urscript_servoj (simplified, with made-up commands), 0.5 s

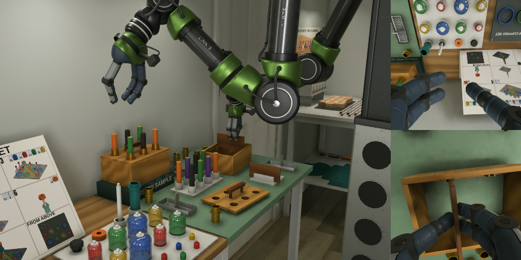R joints -3 18 65 -35 -76 -97, 583 -244 119, -2 9 -100, -28 96 9, 0, tips 0 -8 144, 12 7 146, -12 7 146. L joints 32 -6 140 -31 -98 -126, 365 451 396, 27 8 -96, -9 99 5, 24, tips 0 21 146, 12 -20 147, -12 -20 147. Torso joints 831. Base. Camera -426 991 554, 69 -68 -25, -71 -71 0
right: servoj([-0.0490, 0.3113, 1.1361, -0.6044, -1.3306, -1.6875])
right: rq_move(255)
right: set_thumb([0.000, -0.008, 0.144])
right: set_index([0.012, 0.007, 0.146])
right: set_middle([-0.012, 0.007, 0.146])
left: servoj([0.5549, -0.1044, 2.4466, -0.5491, -1.7094, -2.1957])
left: rq_move(206)
left: set_thumb([0.000, 0.021, 0.146])
left: set_index([0.012, -0.020, 0.147])
left: set_middle([-0.012, -0.020, 0.147])
set_torso([0.831])
set_base([0.000, 0.000, 0.0000])

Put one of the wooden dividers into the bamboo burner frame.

right: servoj([-0.0488, 0.3286, 1.0530, -0.6151, -1.2756, -1.6482])
right: set_thumb([0.000, 0.017, 0.129])
right: set_index([0.012, -0.016, 0.134])
right: set_middle([-0.012, -0.017, 0.132])
left: set_index([0.012, -0.021, 0.147])
left: set_middle([-0.012, -0.021, 0.147])
set_base([0.000, 0.000, 0.0002])
